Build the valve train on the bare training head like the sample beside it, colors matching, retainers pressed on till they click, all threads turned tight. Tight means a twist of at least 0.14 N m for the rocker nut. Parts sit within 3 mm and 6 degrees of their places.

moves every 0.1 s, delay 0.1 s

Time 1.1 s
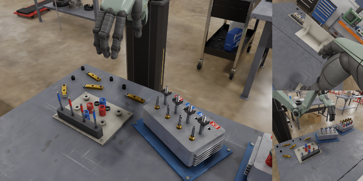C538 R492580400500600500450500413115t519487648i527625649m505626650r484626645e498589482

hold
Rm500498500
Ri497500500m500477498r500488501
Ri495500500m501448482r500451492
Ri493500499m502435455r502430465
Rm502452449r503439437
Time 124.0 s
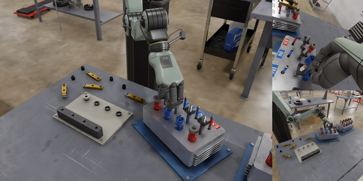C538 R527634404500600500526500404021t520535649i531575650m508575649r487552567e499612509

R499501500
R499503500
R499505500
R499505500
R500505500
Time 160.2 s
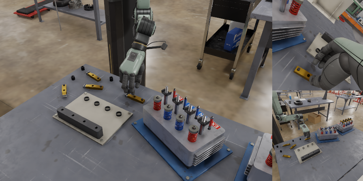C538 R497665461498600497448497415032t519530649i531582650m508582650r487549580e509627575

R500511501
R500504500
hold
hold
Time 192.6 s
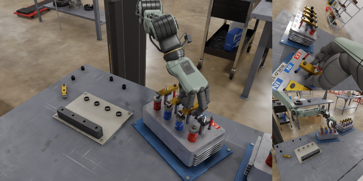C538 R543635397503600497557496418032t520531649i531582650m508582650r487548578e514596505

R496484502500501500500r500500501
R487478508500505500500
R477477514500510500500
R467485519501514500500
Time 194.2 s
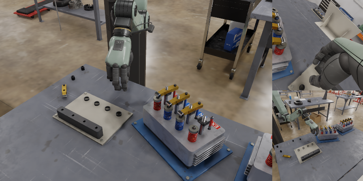C538 R485637432500600496473496404032t520531649i531582650m508582650r487548579e502619538

R457519525500518501500
R458519524500518501500
R458519524501518501500
R458520525501518501500
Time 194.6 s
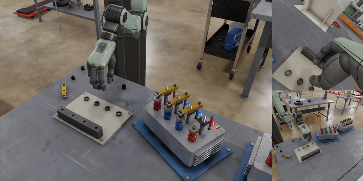C538 R467645443499600496448496415032t520531649i531582650m508582650r487548579e501622548

R459519525500518501500
R459519525500518501500
R458519524501518501500
R458520524501518500500
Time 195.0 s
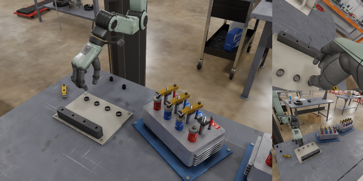C538 R448653454498600497427496432032t520531649i531582650m508582650r487548579e500624555

R459519524500518500500
R459519524500518501500
R459519524501518501500
R461519523501517501500
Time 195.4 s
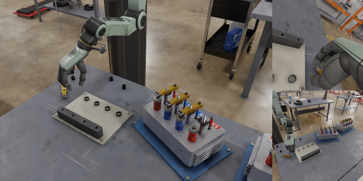C538 R430662465498600498411497455032t520531649i531582650m508582650r487548579e497624557

R464518520500516501500
R472515515500512501500
R482511510501508501500
R491505505501504501500
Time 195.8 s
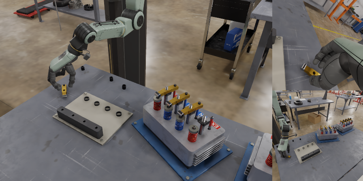C538 R416669473497600499403497474032t520531649i531582650m508582650r487548579e494624556

R498501502
hold
hold
R500507499
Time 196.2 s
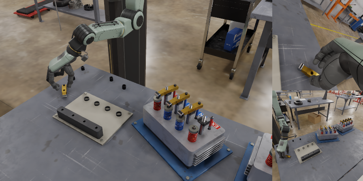C538 R414670474497600499403497476032t520531649i531582650m508582650r487548579e494624556

R500513499
R501514500
R501511500
R500507500
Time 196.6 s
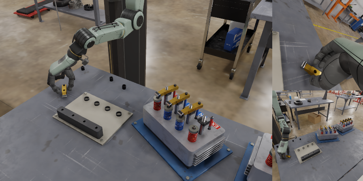C538 R415675474497600499403497476032t520531649i531582650m508582650r487548579e494624556

R500502500
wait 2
Rt500505500i500496500m500496500
Rt500506500i500494500m500494500
Rt500506500
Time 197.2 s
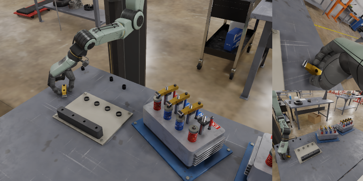C538 R415676474497600499403497476031t520531649i531581650m508581650r487548579e494624556

Rt500505500i500494500m500494500
Rt500505500i500494500m500494500
Rt500505500i500494500m500494500
Rt500504499i499498499m500498499
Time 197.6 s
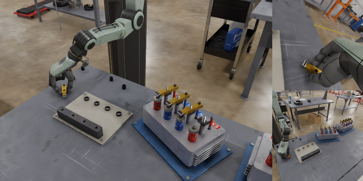C538 R415676474497600499403497476018t520537649i531574650m508574650r487548579e494624556

Rt501510497i499497498m499497498r500501498
Rt501516495i499494498m499495497r500500496
Rt501516495i499492498m499493497
R501495500t501516495i499491498m500492497r500500497
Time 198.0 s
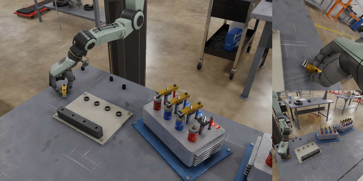C538 R415676474497600499403497476016t520539649i531574650m508574650r487549577e494624556

R502487500r500500497
R510480497500501500500r500500497
R523475493i498491497r500500497
R535476490500502500500r500501497
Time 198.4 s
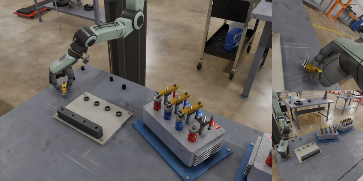C538 R416671473497600499403496477015t519539649i531573650m508574650r487548573e494624556

R545483487500503500500
R550490485500503500500r500501497
R551494485500503500500
R551497485501503499500
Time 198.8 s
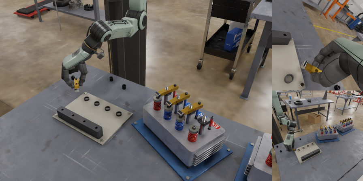C538 R435663468496600499402495481015t519539649i530573650m508573650r487549570e499624556

R551500485501503499500t502516495i499492497r500502498
R551501484500503499500
R552502484500503499500
R552503484500503499500
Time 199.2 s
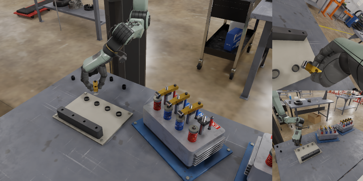C538 R457662461495600499401495485015t519539649i531573650m508573650r487551568e504624553

R552504485500503499500
R551505485500503499500
R551507485500502499500
R549509485500502499500
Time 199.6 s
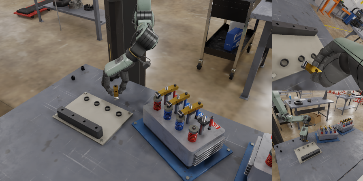C538 R480664454495600499401495490015t519539649i531573650m508573650r487552567e510622547

R546512486501503499500
R537515489
R523515493500501499500
R511511497
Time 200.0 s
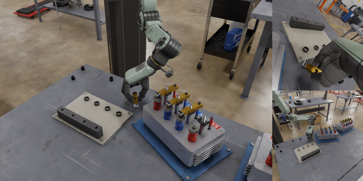C538 R500669448495600500400495494015t519539649i531573650m508573650r487552567e516619539

R504505499
hold
hold
R499503500
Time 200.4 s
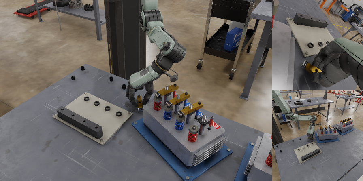C538 R503672447496600500400496494015t519539649i531573650m508573650r487552567e517618537

R499506500
R499507501
R500507500
R500504500
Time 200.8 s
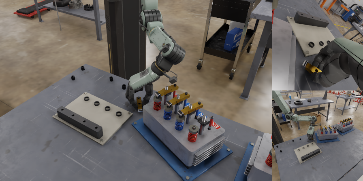C538 R502675447496600500400496494015t519539649i531573650m508573650r487552567e517618538

R500501500
hold
hold
Rt502512496i499494498m499494497
Rt500504499i500498499m500498499
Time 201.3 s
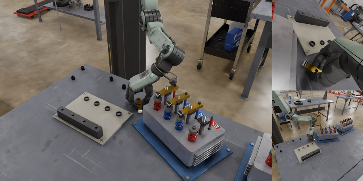C538 R502676447496600500400496494015t519539649i531573650m508573650r487552567e517618538

Rt500499500i500501500m500501500
hold
Rt500499500i500501500m500501500
Rt500499500i500501500m500501500
Rt500497500i500503500m500503500
Rt500493500i500506500m500506500r500499503
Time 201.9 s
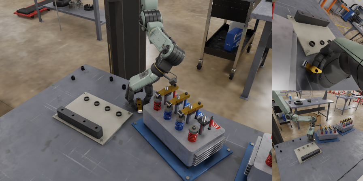C538 R502676447496600500400496494019t519537649i531575650m508576650r487552567e517618538

Rt500491500i500506500m500506500r500499506
Rt500492500r500499507
Rt500494500r500499507
Rr500499506
